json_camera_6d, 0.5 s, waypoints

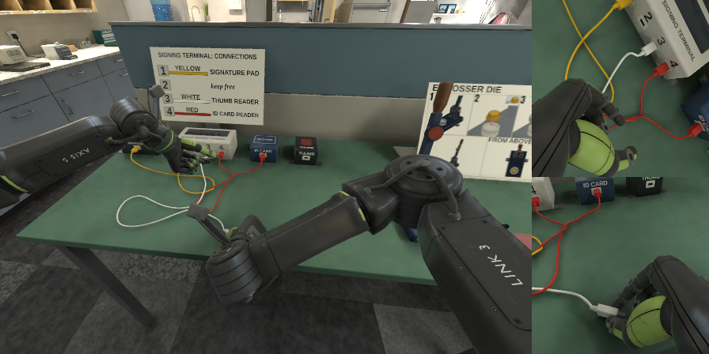R -79 144 515, -47 38 80, 63 -49 60, 0, tips 15 35 124, 16 55 125, 6 44 72, -10 40 64, -21 39 58. L -161 -53 599, 80 20 56, 60 -30 -75, 16, tips 14 -25 124, 15 -69 125, 6 -44 74, -10 -40 66, -22 -39 59. Base. Head 5 39. Camera 453, 0 -78 -63
{"right": {"position": [-0.079, 0.144, 0.515], "rotation": [-0.617, -0.787, 0.009, 0.632, -0.488, 0.602], "gripper": 0.000, "thumb": [0.015, 0.035, 0.124], "index": [0.016, 0.055, 0.125], "middle": [0.006, 0.044, 0.072], "ring": [-0.010, 0.040, 0.064], "little": [-0.021, 0.039, 0.058]}, "left": {"position": [-0.161, -0.053, 0.599], "rotation": [-0.016, -0.934, 0.357, 0.597, -0.296, -0.746], "gripper": 0.016, "thumb": [0.014, -0.025, 0.124], "index": [0.015, -0.069, 0.125], "middle": [0.006, -0.044, 0.074], "ring": [-0.010, -0.040, 0.066], "little": [-0.022, -0.039, 0.059]}, "base": [0.000, 0.000, 0.000], "head": [0.093, 0.681]}

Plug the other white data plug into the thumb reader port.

{"right": {"position": [-0.068, 0.105, 0.499], "rotation": [-0.691, -0.719, -0.074, 0.544, -0.584, 0.602], "gripper": 0.000, "thumb": [0.016, 0.041, 0.122], "index": [0.017, 0.050, 0.123], "middle": [0.006, 0.044, 0.067], "ring": [-0.010, 0.040, 0.060], "little": [-0.021, 0.040, 0.054]}, "left": {"position": [-0.161, -0.053, 0.598], "rotation": [-0.016, -0.934, 0.357, 0.597, -0.296, -0.746], "gripper": 0.016, "thumb": [0.015, -0.025, 0.124], "index": [0.015, -0.068, 0.125], "middle": [0.006, -0.044, 0.074], "ring": [-0.010, -0.040, 0.066], "little": [-0.021, -0.039, 0.059]}, "base": [0.000, 0.000, 0.000], "head": [0.092, 0.681]}
